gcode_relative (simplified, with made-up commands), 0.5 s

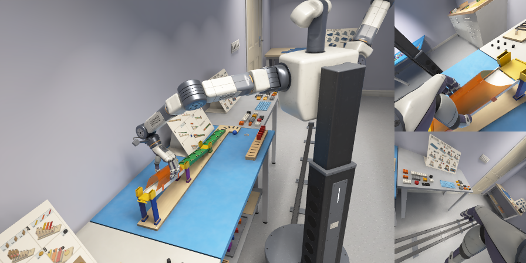R 409 -473 334, 0 0 -100, 100 0 0, 96, tips 15 -12 123, 21 106 124, 4 106 125, -13 107 122, -28 104 102. L 130 702 142, -11 12 -99, 72 70 1, 54, tips 15 -9 125, 21 -79 125, 4 -78 125, -12 -78 122, -28 -92 108. Base. Camera -959 860 842, 87 -26 -42, -33 -94 -9

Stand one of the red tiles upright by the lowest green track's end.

T2 G91 G1 X-0.1 Y0.5 Z42.0 A0.0 B0.0 C0.0 S73.2
T2 M100 (thumb) 0.0 5.2 0.1
T2 M100 (index) 0.0 -10.0 0.0
T2 M100 (middle) 0.0 -11.0 0.0
T2 M100 (ring) -0.1 -10.5 0.0
T2 M100 (little) 0.1 2.2 0.7
